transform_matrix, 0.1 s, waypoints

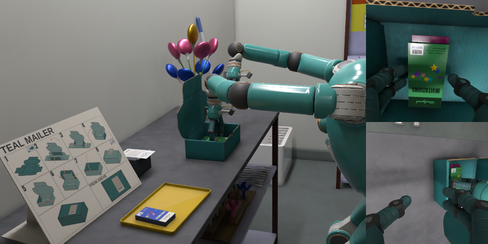R 565 -212 151, -1 41 -91, 0 91 41, 49, tips 0 -34 146, 12 32 147, -12 33 147. L 589 -36 35, 0 1 -100, 0 100 1, 66, tips 0 42 146, 12 -41 147, -12 -41 147. Base. Camera 78 1544 593, 37 -89 -28, -93 -37 -6
right matrix: -1.000 0.001 -0.010 0.565 -0.003 0.910 0.414 -0.212 0.010 0.414 -0.910 0.151; gripper: 0.049; thumb: 0.000 -0.034 0.146; index: 0.012 0.032 0.147; middle: -0.012 0.033 0.147
left matrix: -1.000 0.003 0.004 0.589 0.003 1.000 0.005 -0.036 -0.004 0.005 -1.000 0.035; gripper: 0.066; thumb: 0.000 0.042 0.146; index: 0.012 -0.041 0.147; middle: -0.012 -0.041 0.147
base: 0.000 0.000 0.000

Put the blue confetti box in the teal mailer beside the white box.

right matrix: -1.000 0.001 -0.010 0.566 -0.003 0.910 0.414 -0.213 0.010 0.414 -0.910 0.151; gripper: 0.050; index: 0.012 0.033 0.147
left matrix: -1.000 0.012 0.004 0.589 0.012 1.000 0.005 -0.036 -0.004 0.005 -1.000 0.085; gripper: 0.067; thumb: 0.000 0.043 0.146; index: 0.012 -0.042 0.147; middle: -0.012 -0.042 0.147
